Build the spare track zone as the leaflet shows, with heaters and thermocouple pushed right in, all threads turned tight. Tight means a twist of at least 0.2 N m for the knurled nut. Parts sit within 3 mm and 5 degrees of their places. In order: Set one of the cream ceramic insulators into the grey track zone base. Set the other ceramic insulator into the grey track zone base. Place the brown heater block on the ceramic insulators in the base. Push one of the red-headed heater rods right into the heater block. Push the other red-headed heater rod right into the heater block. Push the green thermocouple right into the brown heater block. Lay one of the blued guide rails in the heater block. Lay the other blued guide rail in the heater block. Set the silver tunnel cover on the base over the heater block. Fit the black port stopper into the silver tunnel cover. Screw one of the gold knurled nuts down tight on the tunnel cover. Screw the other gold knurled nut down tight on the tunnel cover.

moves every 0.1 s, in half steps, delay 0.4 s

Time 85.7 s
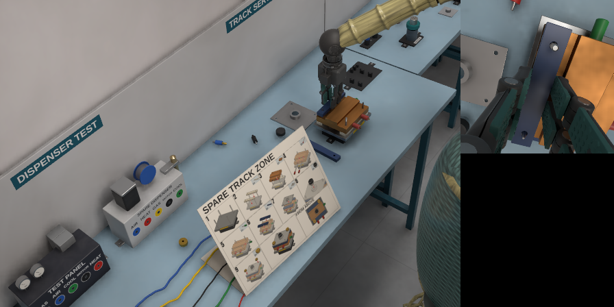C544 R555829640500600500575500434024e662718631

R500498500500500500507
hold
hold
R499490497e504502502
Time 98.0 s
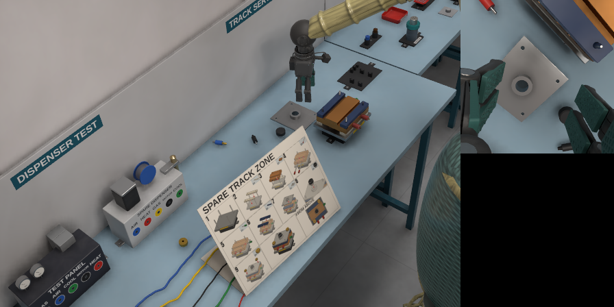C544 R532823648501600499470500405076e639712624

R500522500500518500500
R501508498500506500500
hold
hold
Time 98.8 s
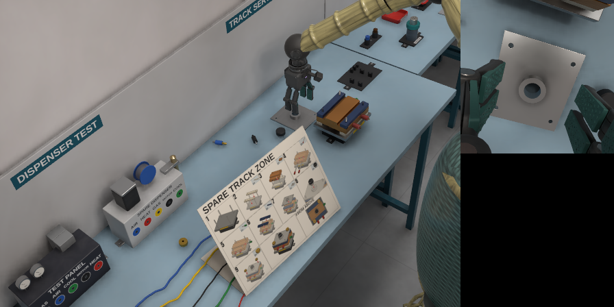C544 R528836650500600499434500425076e627716623

R485544513e481536509
R488544512e481534509
R493540506e484526506
R495532502e489520504
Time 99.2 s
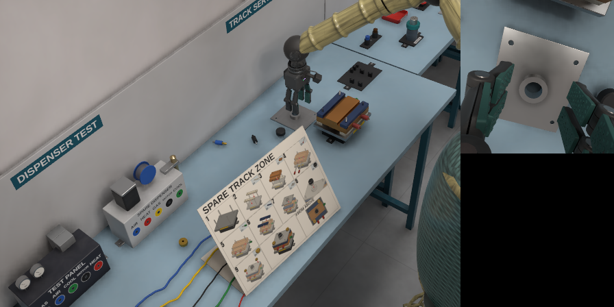C544 R527840651500600499434500425060e625718623

R497526501e492516503
R500516500e497508503
R501508498e499504502
hold
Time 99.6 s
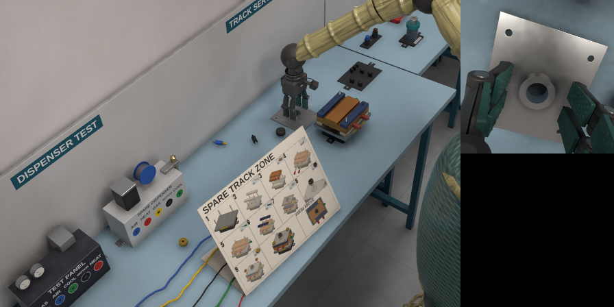C544 R525849653500600499434500425060e621725625

R500500500
R500500500500500500460
R500500500500500500460
R500498500500500500460
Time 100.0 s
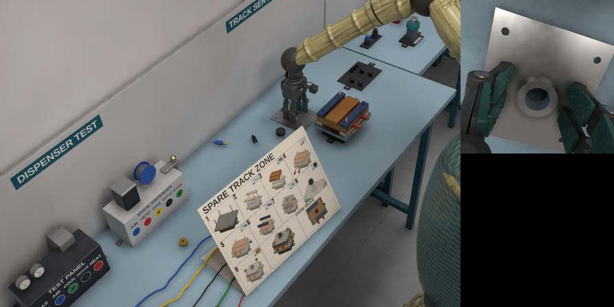C544 R525852654500600499434500425060e620727626

R500498500500500500460
R500500500500500500490
R500500500500500500490
R500500500500500500490
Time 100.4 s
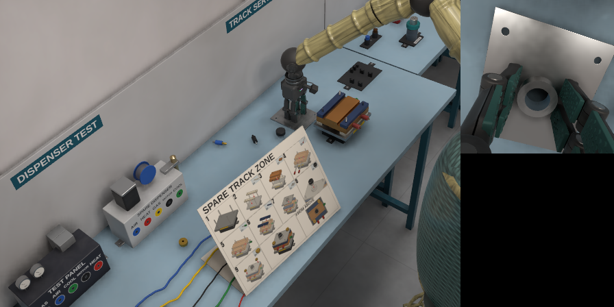C544 R524852654500600499434500425036e620728626

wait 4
R501478498
R501452498
R500418500
R501394498e527450488
R509386495502494501500e538446488
R521390492502484501500e549446489
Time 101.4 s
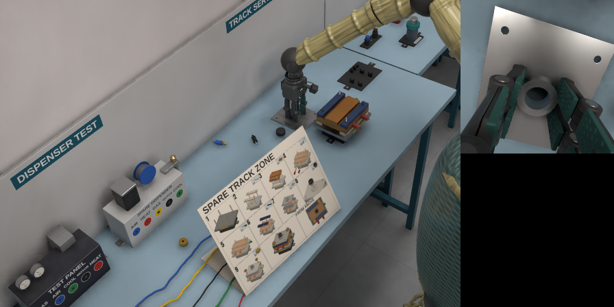C544 R525851654500600499434500425035e621727625

R549408484500466500500e569452498
R573428478500448500500e592460506
R589456472500438500500e602474512
R594476471498436499500e603490515
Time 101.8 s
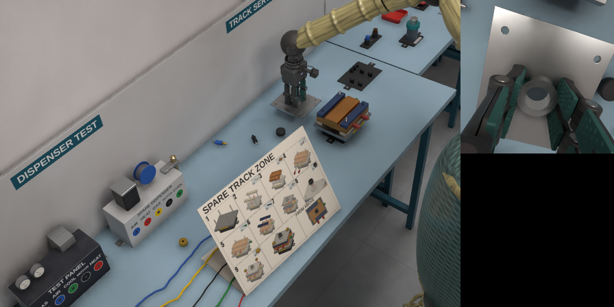C544 R525832653500600500436500424035e626717623

R594484471499434497500e603498515
R594486470501432498500
R595484468500432500500
R595484468498434499500
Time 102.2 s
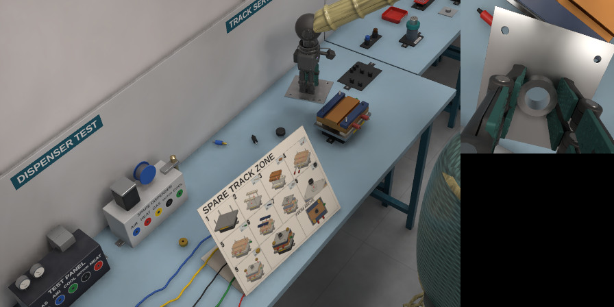C544 R539817649500600500466500406035e645708623

R594486470498434499500e609518505
R592490471499434497500e606526503
R574500476500438500500
R555512480500446500500
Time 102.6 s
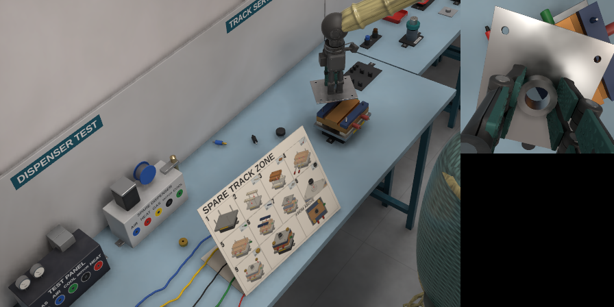C544 R559815642500600500515500401035e667708625

R526522490499460497500
R506522496499474497500
R499514497500488500500
hold
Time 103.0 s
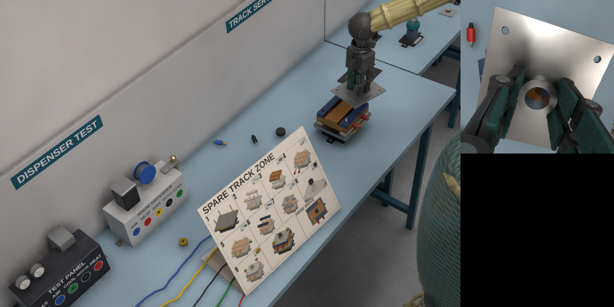C544 R578814636499600500560500420035e689712626

hold
hold
hold
hold
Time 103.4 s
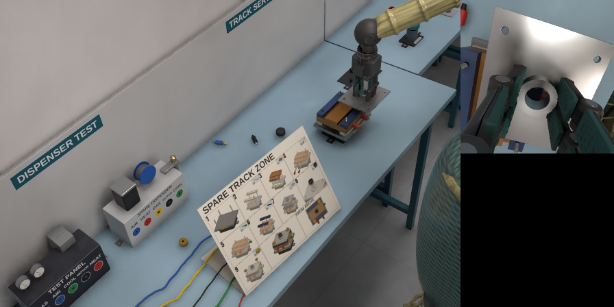C544 R581819635500600500575500434035e692715627

hold
R499494497
hold
hold
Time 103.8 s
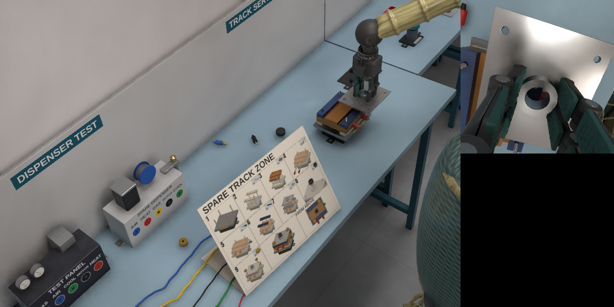C544 R582819635500600500575500434035e693715627

hold
R485494495
R466496494e464498506
R446498489e448496508
R436498487
R440498487
